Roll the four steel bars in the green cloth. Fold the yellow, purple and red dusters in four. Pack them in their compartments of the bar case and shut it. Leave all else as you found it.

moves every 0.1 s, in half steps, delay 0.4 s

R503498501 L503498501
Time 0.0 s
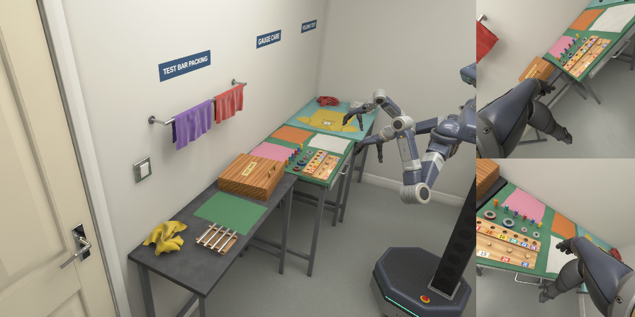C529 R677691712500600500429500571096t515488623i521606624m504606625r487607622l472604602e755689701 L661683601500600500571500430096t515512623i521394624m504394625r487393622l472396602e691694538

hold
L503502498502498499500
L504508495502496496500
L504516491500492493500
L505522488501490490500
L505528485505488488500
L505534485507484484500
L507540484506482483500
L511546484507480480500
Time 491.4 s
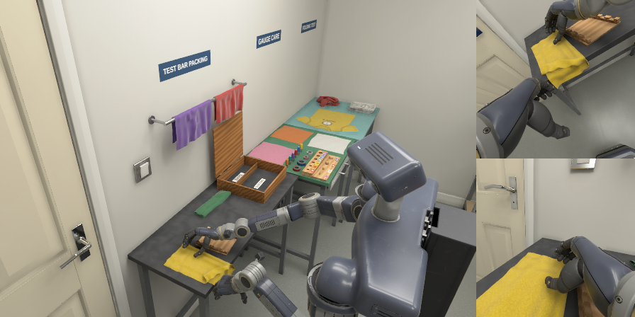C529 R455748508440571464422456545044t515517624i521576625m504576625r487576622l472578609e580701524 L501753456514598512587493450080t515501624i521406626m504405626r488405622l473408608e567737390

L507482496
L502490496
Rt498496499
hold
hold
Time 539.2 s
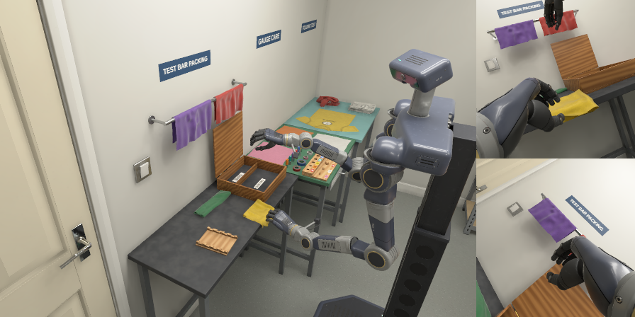C529 R524669603422558526438424483026t515527624i521568625m504567625r487568622l472570609e648696591 L549745558467562571560572465026t515473624i521433625m504432625r487432622l473430610e629703461

R518434510498506504500e454484457
R521428516499506505500e450480458
R524420521499506510500e447474457
R526412524501506513500e446466455
R531406528503506517500e443458455
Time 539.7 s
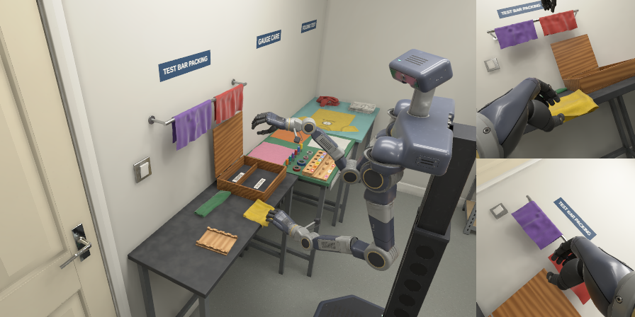C529 R526650605424557530438423488026t515527624i521568625m504567625r487568622l472570609e635694581 L549745558467562571560572465026t515473624i521433625m504432625r487432622l473430610e629703461

R535404533505508520500e442454453
R538408533506508522500e446448451
R539418535503508521500e449442449
R541432534501506521500e455438447
R539448531499506519500e461438442
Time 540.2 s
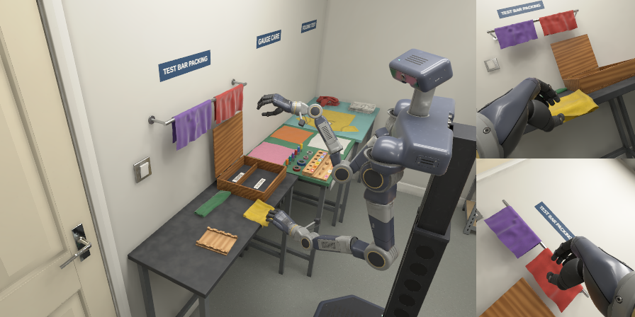C529 R532627611420549534445417491026t515527624i521568625m504567625r487568622l472570609e621686569 L549745558467562571560572465026t515473624i521433625m504432625r487432622l473430610e629703461

R535464528497508518500e468438442
R529480522495506515500e475438442
R526494517493504511500e481436444
R521504513492504510500e486438445
R516514507491504508500e493440448
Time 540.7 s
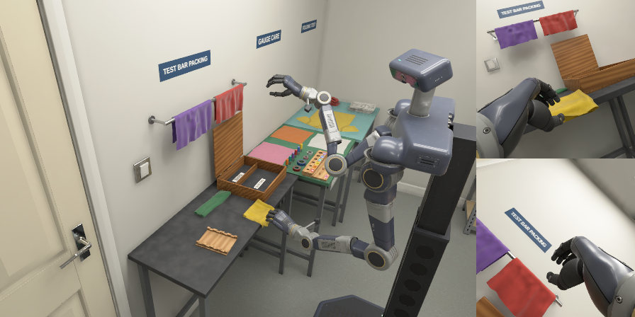C529 R541606620414532540462408492026t515527624i521568625m504567625r487568622l472570609e608670554 L549745558467562571560572465026t515473624i521433625m504432625r487432622l473430610e629703461

R509522499491502505500e497438448
R504528495490502503500e502440452
R501534490490500503500e505446458
R500536484491498501500e507448461
R497536479490498499500e510450462
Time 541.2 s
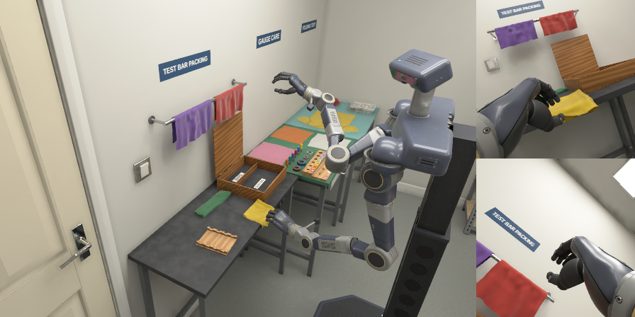C529 R547605625413525542472404500026t515527624i521568625m504567625r487568622l472570609e604653539 L549745558467562571560572465026t515473624i521433625m504432625r487432622l473430610e629703461

R496536477490498499500e511452468
R495536475492498498500e512456472
R494532474492498498500e512458477
R494530471492496498500e512464481
R495528473494496497500e511468484
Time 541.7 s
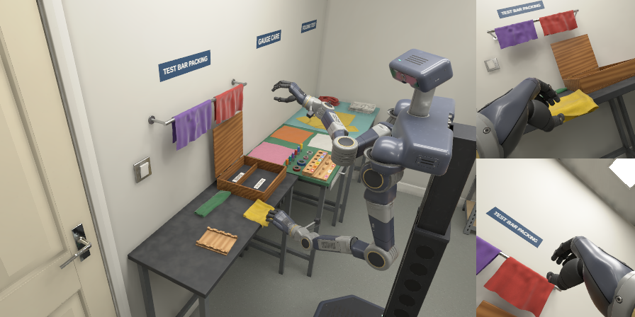C529 R547615621412527539475404509026t515527624i521568625m504567625r487568622l472570609e605638528 L549745558467562571560572465026t515473624i521433625m504432625r487432622l473430610e629703461

R496524474496496498500e511474487 Le501498506
R497520476496496498500e509478488
R498516480496498498500e508480490
R498514485496498498500e507482491
R500510488e504490495
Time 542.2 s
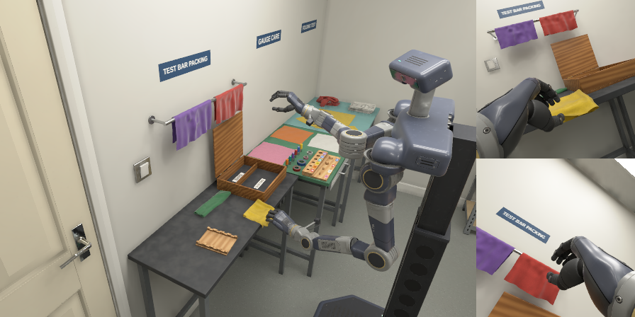C529 R544624614411531535472405515026t515527624i521568625m504567625r487568622l472570609e609628521 L549745558467562571560572465026t515473624i521433625m504432625r487432622l473430610e629704461

R502506492e502496499
hold
hold
hold
R503498501
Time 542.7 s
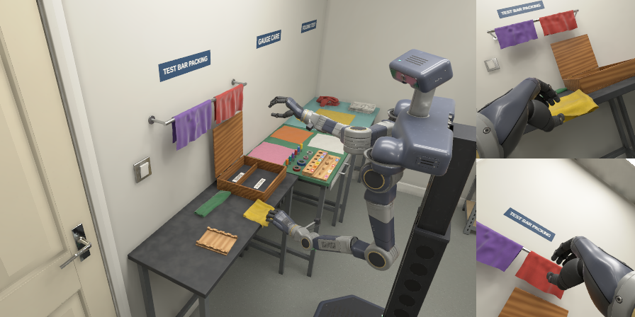C529 R543629609411534532470406517026t515527624i521568625m504567625r487568622l472570609e611623518 L549745558467562571560572465026t515473624i521433625m504432625r487432622l473430610e629703461

hold
hold
hold
R505498501
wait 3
L500482500501498502500t500501500r500499500
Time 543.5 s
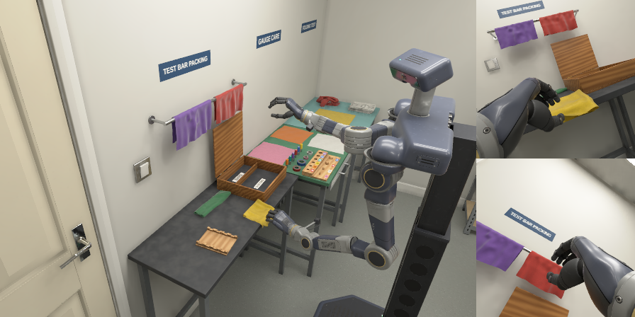C529 R543629608411534532470406517026t515527624i521568625m504567625r487568622l472570609e611623518 L549745558467562571560572465026t515473624i521433625m504432625r487432622l473430610e629703461

L496464500i500499500m500499500l500499500e513502499
L493446500500498504500t500501500e519502501
L490434499500498507500t500502500i500498500r500499500l500498500e519498501
L488422500501496506500m500499500r500499500e517496502
L486416499502496508500t500502500i500498500m500498500r500498500l500498500e513496502
L486414499501496509500e505498497
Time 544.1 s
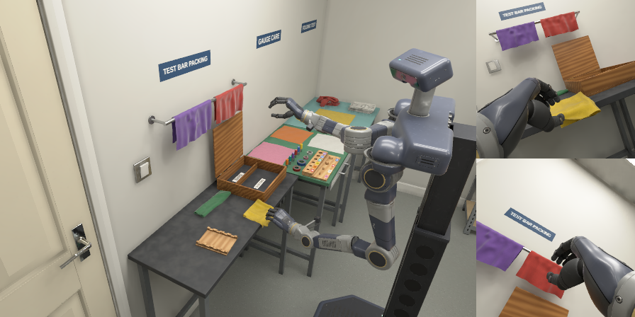C529 R543629609411534532470406517026t515527624i521568625m504567625r487568622l472570609e611623518 L548742558466561571560573466026t515474624i521433625m504432625r487432622l473430610e630703461

L487414498501496509500t500502500i500498500r500498500
L487420498501496506500i500499500l500499500
L489428497501496506500m500499500
L493442500501498506500
L495456499500498504500
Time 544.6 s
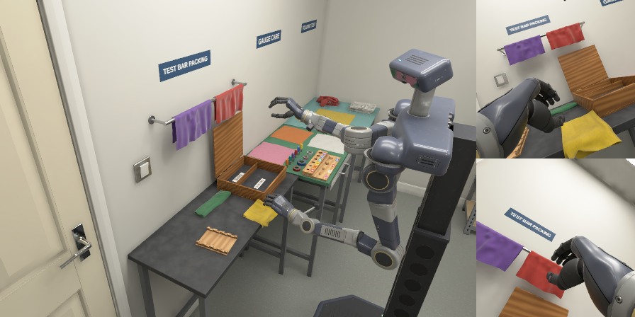C529 R543629609411534532470406517026t515527624i521568625m504567625r487568622l472570609e611623518 L544721558460559570556577468031t515476624i521430625m504430625r487430622l473427609e634702461

L497474499
hold
hold
hold
L500486504499496503500i500499500l500499500
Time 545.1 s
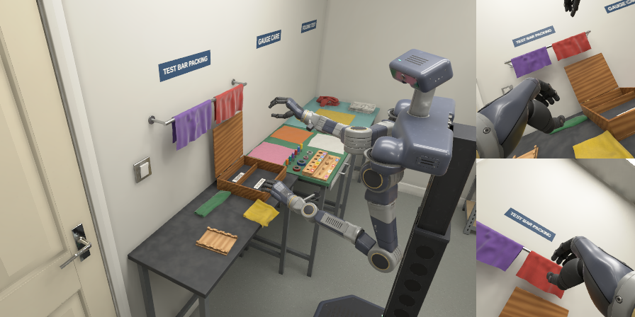C529 R543629608411534532470406517026t515527624i521568625m504567625r487568622l472570609e611623518 L541704557455556569553579470033t514477624i521429625m504429625r487428622l473427609e630702457

L497470506496492505500t501501500m500499500r500499500
L493454509492488507500
L493444511491486508500t500501500i500499500r500499500l500499500
L488434512492484510500
L485428511492484510500t500501500r500499500
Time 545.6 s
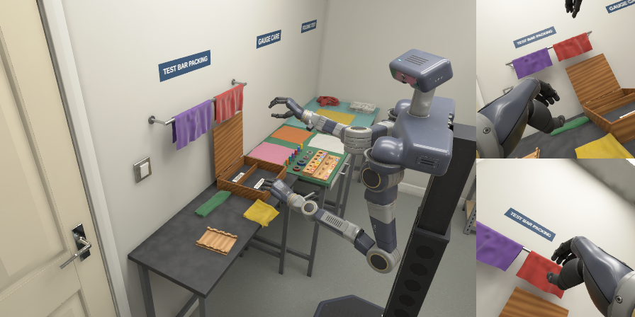C529 R543629608411534532470406517026t515527624i521568625m504567625r487568622l472570609e611623518 L540702557454556569552580470033t514477624i521429625m504429625r487428622l473426609e629703457

L482428506492486507500
L479428501494490506500i500499500m500499500l500499500
L477428497496492505500
L475428494496492505500t500501500r500499500
L474428495500494507500
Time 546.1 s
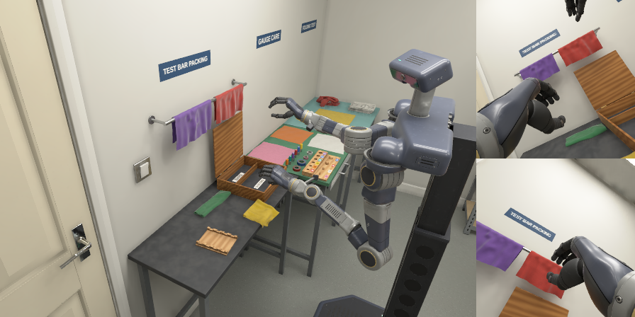C529 R543629608411534532470406517026t515527624i521568625m504567625r487568622l472570609e611623518 L535684560440557556550581471036t515479624i521428625m504428625r487427622l473425609e622705465

L476432495502496508500t500502500i500499500m500499500r500499500l500499500
L482444497504500507500
L487456498504502507500
L489462497504502507500e477498511
L489464497506502506500i500499500m501499500r500499500l500499500e463498496
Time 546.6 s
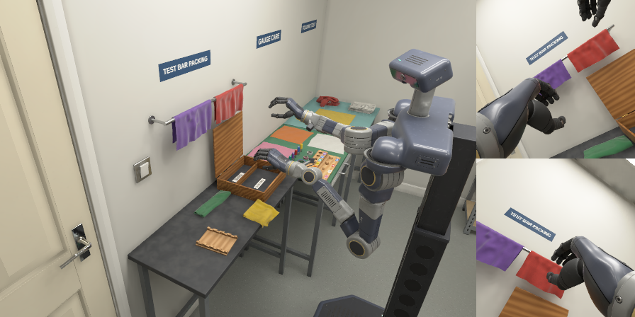C529 R543629609411534532470406517026t515527624i521568625m504567625r487568622l472570609e611623518 L529667559434556550549583472038t515479624i521427625m504427625r487426622l473424610e618705477

L487464498506502506500e452498486
L487466498506502506500e447496480
L489464497506502506500e445494477
L489462497504502507500t500501500r500499500l500499500e442490476
L485450497505504509500e423480468
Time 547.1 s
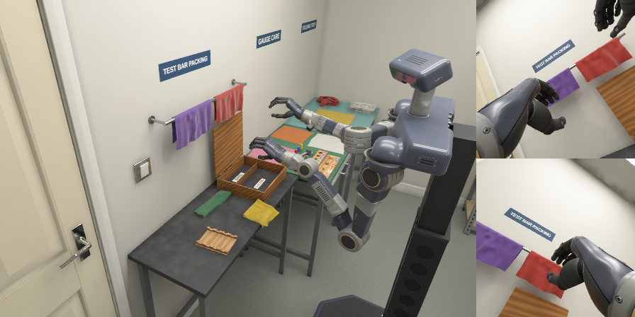C529 R543629609411534532470406517026t515527624i521568625m504567625r487568622l472570609e611623518 L524654558431550553543586475040t515481624i521426625m504426625r487425622l473423610e611704483

L479438496509504511500t500502500i500499500m500499500e407470460
L476440495509504511500e408464459
L479446496507504508500r500499500e420460463
L485454497506502506500e440464473
L491464501504502507500e459472482
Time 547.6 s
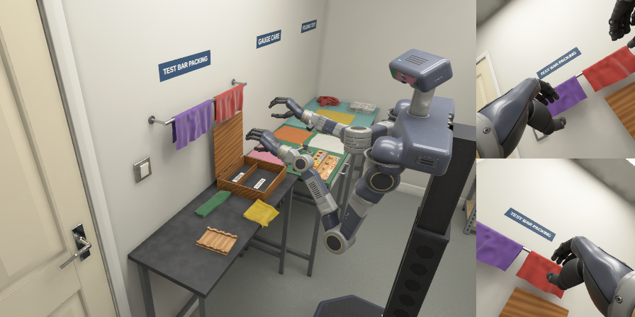C529 R543629609411534532470406517026t515527624i521568625m504567625r487568622l472570609e611623518 L520643558430543557537590478041t515481624i521425625m504425625r487424622l473422610e594701476

L498480501e478486490
hold
hold
hold
hold
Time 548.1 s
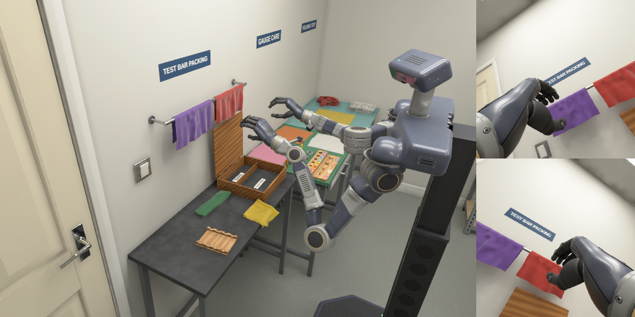C529 R543629608411534532470406517026t515527624i521568625m504567625r487568622l472570609e611623518 L514630557428534561530594483044t515483624i521424625m504424625r487423622l473422610e575692468

hold
L504498502
hold
hold
L504498500
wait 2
Re498516501
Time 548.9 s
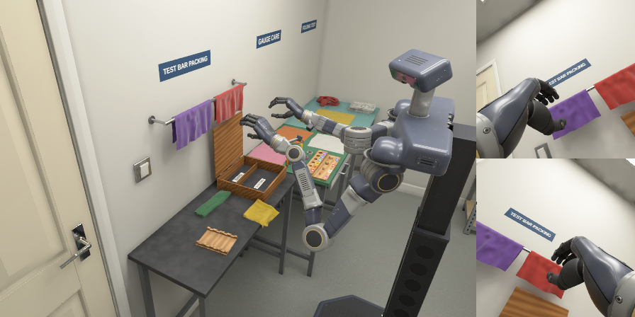C529 R543629608411534532470406517026t515527624i521568625m504567625r487568622l472570609e612623518 L514629557428533561529594483044t515483624i521424625m504424625r487423622l473422610e575692467

Re499526498
hold
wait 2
B502502500
B508508501
B517517501
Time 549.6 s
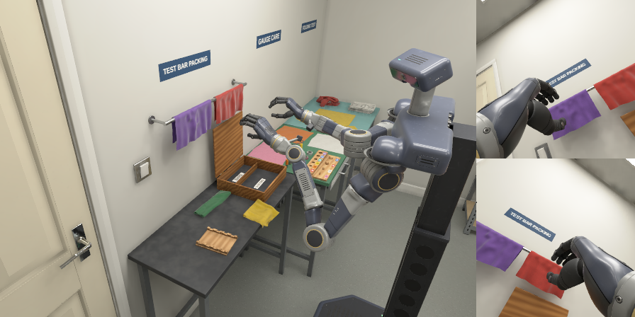C529 R543629608411534532470406517026t515527624i521568625m504567625r487568622l472570609e612626517 L514629557428533561529594483044t515483624i521424625m504424625r487423622l473422610e575691467

B527527502
B535535503
B540541503
B541542503
B540541503
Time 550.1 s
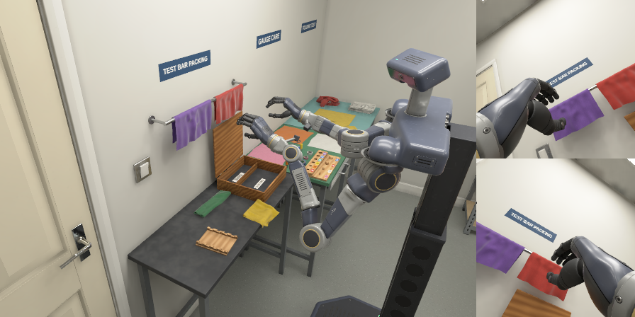C529 R538629607411533531471406517026t515527624i521568625m504567625r487568622l472570609e607626516 L509628556428533561529594483044t515483624i521424625m504424625r487423622l473422610e570691466

B536536503
B530530503
B521521502
B511511501
hold
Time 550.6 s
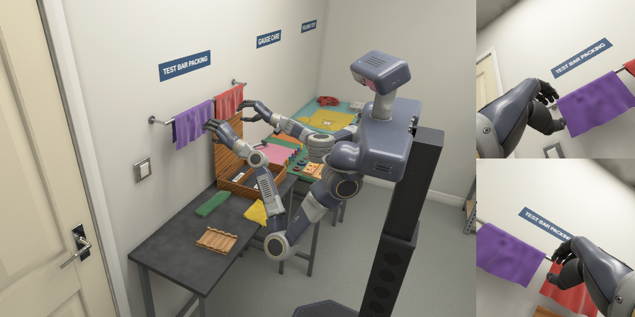C529 R504629597411534530470406516026t515527624i521568625m504567625r487568622l472570609e578626508 L476629545428534560530594483044t515483624i521424625m504424625r487423622l473422610e542691457

hold
hold
hold
R492502498
hold
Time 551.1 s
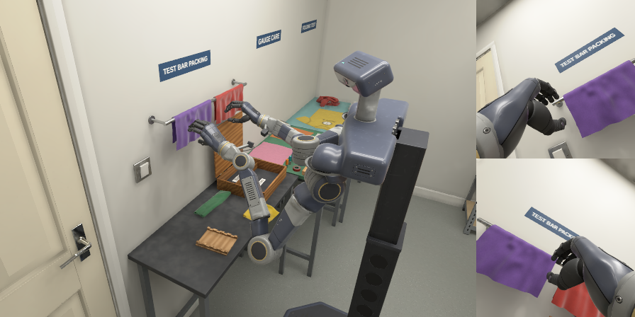C529 R494629594411534530470406516026t515527624i521568625m504567625r487568622l472570609e564626504 L466629542427533560530594484044t515483624i521424625m504424625r487423622l473422610e529691453

hold
hold
hold
R503496501t500499500 L504496502
R497484502498500497500m500501500r500501500l500501500 L498490508
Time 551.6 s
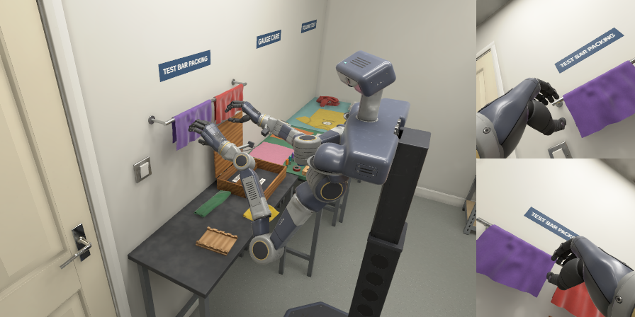C529 R494629594411534530470406516026t515527624i521568625m504567625r487568622l472570609e565626504 L465629542427534560530594484044t515483624i521424625m504424625r487423622l473422610e529691453

R491472505496502493500 L495486512501500502500
R496478505e502498499 L499488510
Re499544498
R505498501e499564498
Re499560503
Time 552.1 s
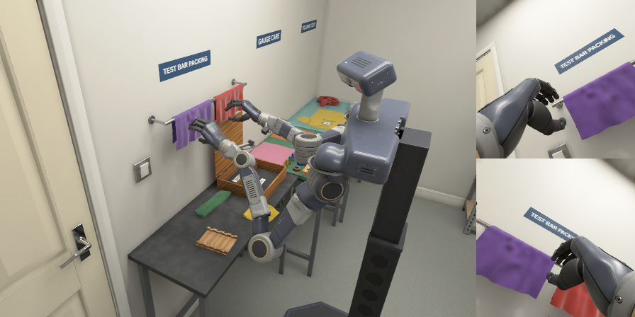C529 R494627594411536530468407517027t515526624i521568625m504568625r487568622l472570609e565625504 L465628543427533560529594484044t515483624i521424625m504424625r487423622l473422610e528691454

R501494502500500500500t500498500i500502500m500501500r500501500l500501500e499552505 L502498503
R491476505497500495500e495516508 L495484515501500502500
R481460511493502488500t500497500i500503500m500503500r500503500l500503500 L489474525502498503500
R475456512491502484500 L486472531501498506500
R476462514493502483500 L486476531
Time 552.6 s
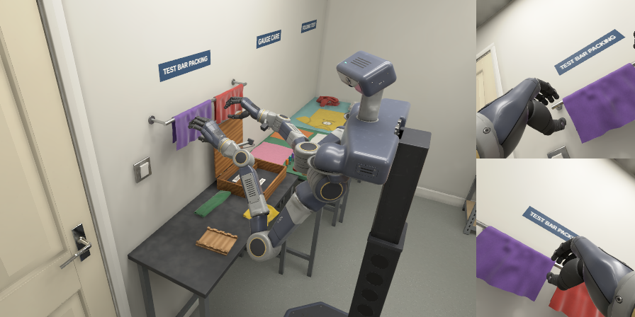C529 R493625594412537530467407518027t515526624i521568625m504568625r487569622l472571609e565633504 L465627543427533560529594484044t515483624i521424625m504424625r487423622l473422610e527690455

R487476510e493474511 L492484518502500503500
R499490503499502498500e493526509
Rt500498500i500502500m500502500r500502500l500502500e492542507 L503498501r500501500
R492492507497502495500 L493492509501500502500t500499500i500501500
R479488515493502488500 L482490520502500503500
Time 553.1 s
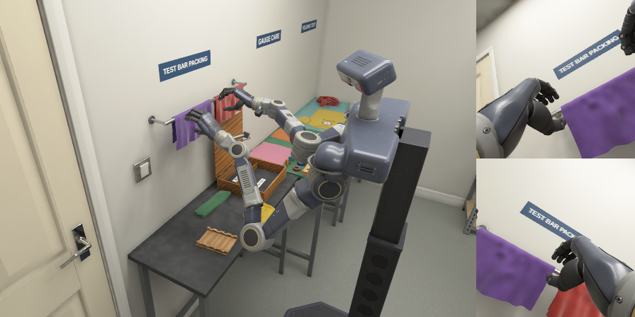C529 R487616597417549528457413524033t515523624i521571625m504571625r487572622l472574609e563624506 L461621550426530560526595485044t515483624i521424625m504424625r487423622l473422610e521685460

R480488514494500490500e487478521 L486490520
R492494507e489522513 L497496511
Re492540510
R497496502498502497500t500498500i500502500m500501500r500501500l500502500 L498496504501500502500
R481496511494502490500 L484494512500500504500
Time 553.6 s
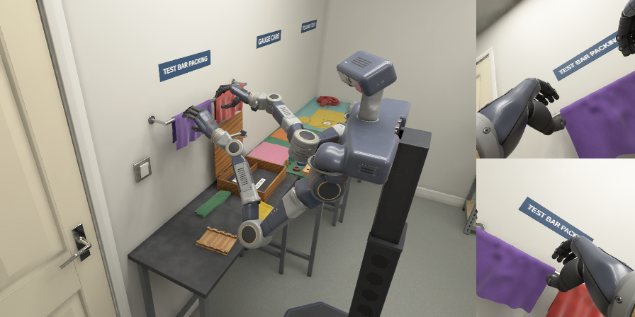C529 R483614599421555528452417527037t515521624i521573625m504573625r487574622l472575609e561624509 L458619553425528560524596486043t515482624i521425625m504424625r487424622l473422610e520684462

R469498518493502488500t501498500i500502500m500502500r500502500l500502500 L473498521500498504500
R468504521494502490500 L469502523
R474512520 L474506520
R481516516t500499500 L482506513
R489516509 L492504507
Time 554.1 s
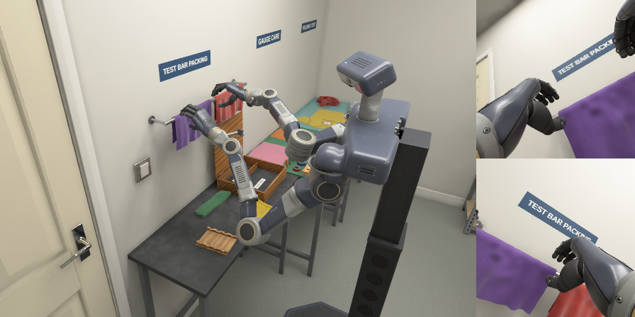C529 R480614601425560527447421530040t514520624i521575625m504574626r487575622l472577609e559626512 L455619555424526560522597487042t515482624i521425625m504424625r487424622l473422610e518683464

R497506502500500500500
L503498501
R504498500
L503498501
hold
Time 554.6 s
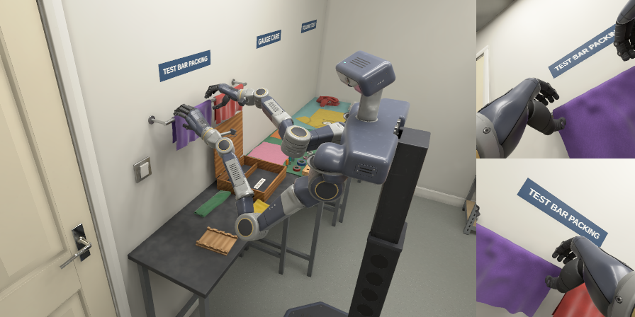C529 R473618605427563526445423532042t515518624i521575625m504575626r487576622l472578609e556625517 L448621559424526560522597487042t515482624i521425625m504424625r487424622l473422610e517681468

hold
L503498498
L503496498
hold
L503498501
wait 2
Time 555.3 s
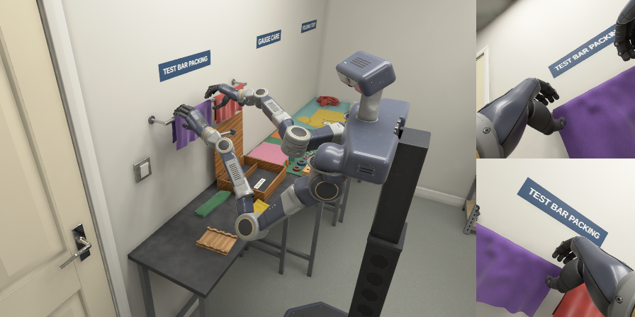C529 R473618605427564526445423532042t515518624i521575625m504575626r487576622l472578609e556625517 L448621559424526560522597487042t515482624i521425625m504424625r487424622l473422610e517681468

R503498505 L501498502
R503498510 L499498503500502500500
R503498512502500499500 L498496504
R501498509t500502500m500499500r500499500l500499500 L496498505t500499500r500501500l499501500
R498502508t500507499i500497500m500498499 L494500506t500495500i500503500m500501500
R497506506t500501500i500499500m500499500 L494502506t500499500i499500500m499500500
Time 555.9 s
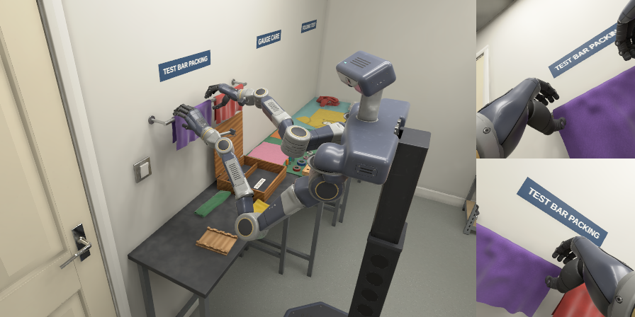C529 R473618606427564526445423532042t515518624i521575625m504575626r487576622l472578609e556625518 L448620559424526560522597487042t515482624i521425625m504424625r487424622l473422610e517681468

R496506505t500501500m500499500r500498500l500498500 L496502505t500496500i500502500m500502500r500502500l500502500e506502515
R495506503t500504500i500498500m500498500 L494502506t500499500m499500500e506502515
R496506505t500501500i500499500m500499500r500497500l500497500 L495502508t500501500i500501500m500501500l500500499e502498511
R496506505t500499500m500499500l500499500 L494500506t500500501r500503500l500502500e498498508
R498506504t500501500r500496500l500497500 L494500506t500495500i500502500m500502500r500505500l500505500e498498508
